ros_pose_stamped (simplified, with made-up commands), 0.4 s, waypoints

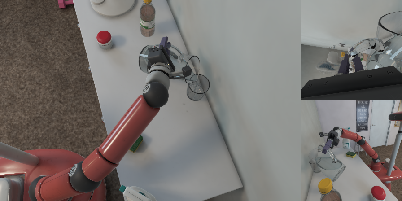R 599 421 215, 26 94 -24, 41 -33 -85, 15. Camera 495 -75 996, 4 35 -94, 100 -9 1
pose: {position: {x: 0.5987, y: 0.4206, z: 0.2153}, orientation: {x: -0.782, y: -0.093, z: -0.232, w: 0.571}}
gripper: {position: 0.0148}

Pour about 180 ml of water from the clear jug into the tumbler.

pose: {position: {x: 0.5991, y: 0.4195, z: 0.2189}, orientation: {x: -0.780, y: -0.090, z: -0.229, w: 0.575}}
gripper: {position: 0.0000}
